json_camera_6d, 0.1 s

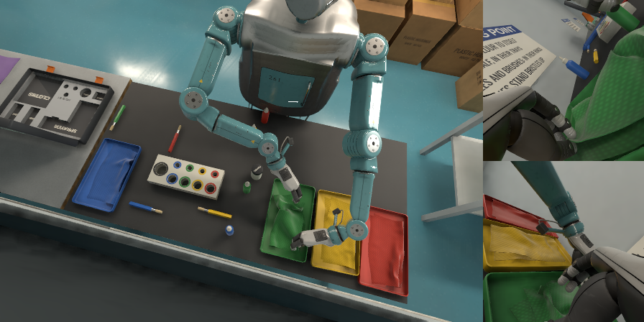R 190 112 948, 22 51 83, 43 72 -55, 54, tips 15 12 125, 21 82 126, 4 82 125. L 204 311 925, -41 57 71, 90 10 43, 1, tips 14 -39 123, 22 -53 125, 4 -56 124. Base. Camera 1003, 2 -38 -92
{"right": {"position": [0.190, 0.112, 0.948], "rotation": [0.879, -0.473, 0.063, 0.426, 0.718, -0.550], "gripper": 0.054, "thumb": [0.015, 0.012, 0.125], "index": [0.021, 0.082, 0.126], "middle": [0.004, 0.082, 0.125]}, "left": {"position": [0.204, 0.311, 0.925], "rotation": [-0.170, -0.816, 0.553, 0.897, 0.104, 0.429], "gripper": 0.001, "thumb": [0.014, -0.039, 0.123], "index": [0.022, -0.053, 0.125], "middle": [0.004, -0.056, 0.124]}, "base": [0.000, 0.000, 0.000]}

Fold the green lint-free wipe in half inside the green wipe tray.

{"right": {"position": [0.190, 0.112, 0.948], "rotation": [0.879, -0.474, 0.063, 0.426, 0.718, -0.550], "gripper": 0.076, "thumb": [0.015, 0.002, 0.125], "index": [0.021, 0.092, 0.126], "middle": [0.004, 0.092, 0.125]}, "left": {"position": [0.204, 0.311, 0.925], "rotation": [-0.170, -0.816, 0.553, 0.897, 0.104, 0.429], "gripper": 0.028, "thumb": [0.015, -0.025, 0.125], "index": [0.022, -0.068, 0.126], "middle": [0.004, -0.067, 0.126]}, "base": [0.000, 0.000, 0.000]}
